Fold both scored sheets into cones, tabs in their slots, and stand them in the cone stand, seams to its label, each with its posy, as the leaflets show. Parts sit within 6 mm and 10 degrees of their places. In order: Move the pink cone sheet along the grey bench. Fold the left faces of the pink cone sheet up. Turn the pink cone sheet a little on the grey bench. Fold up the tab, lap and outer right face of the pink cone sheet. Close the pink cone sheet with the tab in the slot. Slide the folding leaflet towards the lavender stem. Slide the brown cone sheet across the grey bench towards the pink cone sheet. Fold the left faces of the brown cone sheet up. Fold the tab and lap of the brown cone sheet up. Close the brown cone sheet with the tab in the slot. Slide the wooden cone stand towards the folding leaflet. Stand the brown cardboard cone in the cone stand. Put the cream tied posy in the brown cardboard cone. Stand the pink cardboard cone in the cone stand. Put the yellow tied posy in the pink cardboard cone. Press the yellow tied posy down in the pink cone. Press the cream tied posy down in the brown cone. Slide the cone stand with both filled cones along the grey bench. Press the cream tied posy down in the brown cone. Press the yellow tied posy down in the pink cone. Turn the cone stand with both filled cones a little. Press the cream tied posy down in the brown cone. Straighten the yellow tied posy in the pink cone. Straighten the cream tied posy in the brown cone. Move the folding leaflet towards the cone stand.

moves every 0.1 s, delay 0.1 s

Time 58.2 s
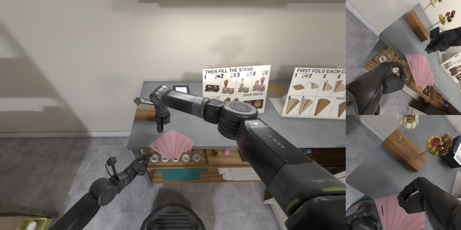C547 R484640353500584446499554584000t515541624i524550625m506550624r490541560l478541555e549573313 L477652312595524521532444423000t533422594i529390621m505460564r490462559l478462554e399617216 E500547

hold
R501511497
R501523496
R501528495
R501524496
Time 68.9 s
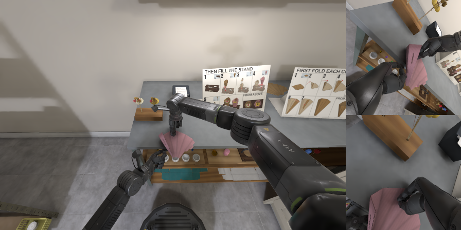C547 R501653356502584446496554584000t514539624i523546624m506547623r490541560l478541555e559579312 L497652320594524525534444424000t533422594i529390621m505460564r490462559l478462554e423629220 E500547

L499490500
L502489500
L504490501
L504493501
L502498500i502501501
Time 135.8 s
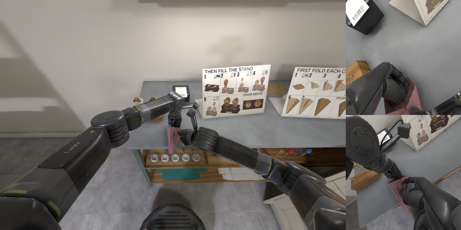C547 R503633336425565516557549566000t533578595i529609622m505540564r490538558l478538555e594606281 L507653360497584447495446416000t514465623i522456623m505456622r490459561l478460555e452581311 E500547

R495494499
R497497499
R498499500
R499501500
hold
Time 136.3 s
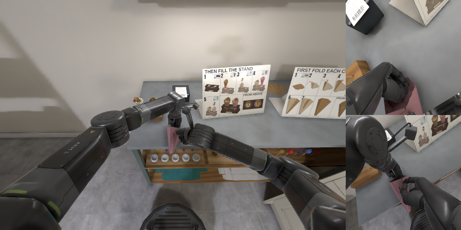C547 R502631336427567515557548566000t533578595i529610622m505540564r490538558l478538555e593606283 L507653360497584447495446416000t514465623i522456623m505456622r490459561l478460555e452581311 E500547

R500501500i500500499
R500501501 Li502494502
Re501497502
R499500500i500499500
R499498498i501500500
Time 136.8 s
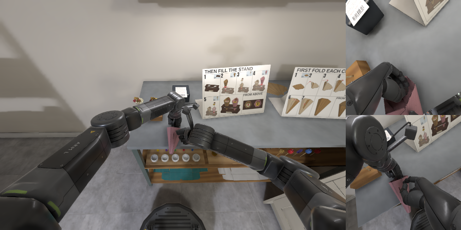C547 R502632336427567515558548566000t533578595i528609621m505540564r490538558l478538555e593606283 L507653360497584447495447416000t514465623i522456622m505456622r490459561l478460555e452581311 E500547

R499496497
R497494497
R496494498i500500501
R495495499 Li502495503
R497498500
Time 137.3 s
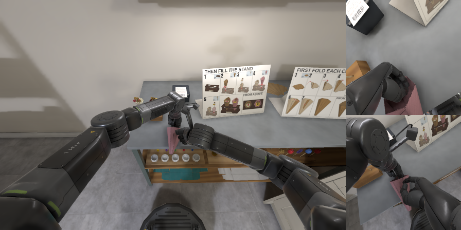C547 R501630335427566515557548566000t533578595i529610621m505540564r490538558l478538555e592606284 L507653360497585447495447416000t514465623i522456622m505457621r490459561l478460555e452581311 E500547

R498500501 Lt501497499
R499501501
R499501501 Li502494502
R500501501
hold
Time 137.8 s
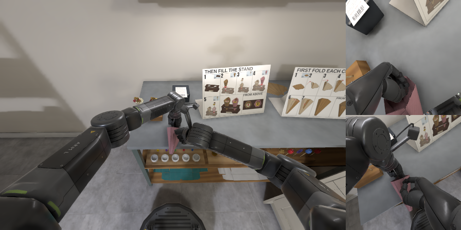C547 R500631336427566515557548566000t533578595i529609622m505540564r490538558l478538555e591606284 L507653360497584446495446416000t514465623i522456623m505457621r490459561l478460555e452581311 E500547

R500499499
R500496496i499501499
R502492493
R509492490
R516495489
R523500485501500501500
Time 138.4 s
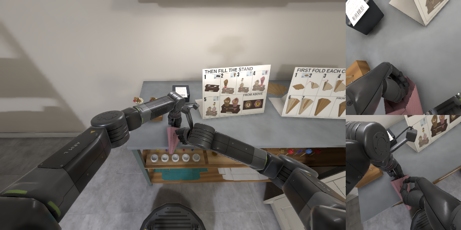C547 R503628333427567515557548566000t533578595i528610621m505540564r490538558l478538555e595605282 L507653360497584447495446416000t514465623i522456623m505457621r490459561l478460555e452581311 E500547

R527502482501501503500e532494476
R520502486501501503500
hold
hold
hold
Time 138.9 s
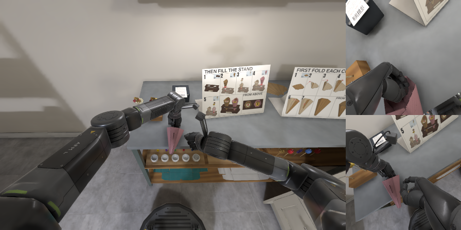C547 R511629328425564517556549566000t533578595i528610621m505540564r490538558l478538555e603603275 L507653360497584447496447416000t514465623i522456623m505457621r490459561l478460555e452581312 E500547

hold
R507495498 L500504495
R515489497 L500501497
R521485496 L499495501m500494503
R522482496 L498487506i501496502
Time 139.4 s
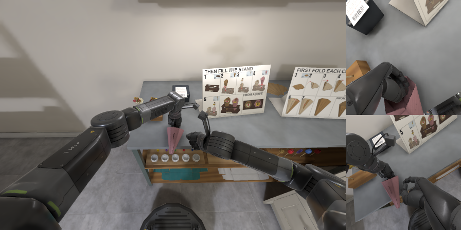C547 R515627327425564517557549566000t533578595i528610621m505540564r490538558l478538555e608600273 L507653360497584446495446416000t514464623i523455623m505455622r490459561l478460555e452580311 E500547

R523478495 L497475513
R521477495 L496466517t502483494i498507497m500506497l501500500
R513484496 L490466513t504468484i495515492m499514491r500500499l501500499
L485471507t506463478i494518490m498518488r500499498l500499498e487483506
R499498499 L480473503t504473485i495514493m498513492r500499497l500499498
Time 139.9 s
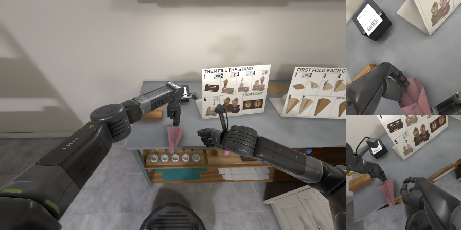C547 R524618325425564517557549566000t533578595i528610621m505540564r490538558l478538555e615594269 L504640366497584446495446416000t515455620i524453624m506452623r490459560l479460554e451573314 E500547

L481476502t502482490i497509495m498509494l500499498
L487484501t500490495i498506498m498505498r500499497l500499498
Lt499499498i499502499m497500500l500499498
Lt498507501i499498501m497497502r499499498l500499498
Ll500500499
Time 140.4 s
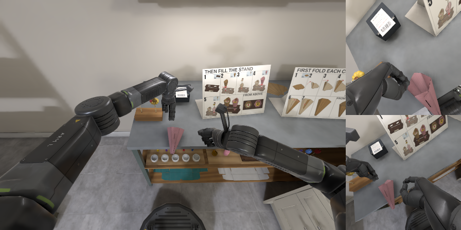C547 R525618325425564516556549566000t533578595i528610621m505540564r490538558l478538555e616594269 L499633367497584446495446416000t515456620i524451625m505452624r490457556l478458551e446570315 E500547

Lr500501502l501501502
Rt500498502 Lt500501501r500501503l501502503
Rt498485515i498499501m500498512r500499502l500499501 Lt500499501m501500500r500501503
Rt493456530i495497503m500510541r500497525l501495513 Lt500498501i499501500r500501502l500501502
Rt489431528i494499502m499541557r497526558l499506540 Lt501497500m501501499
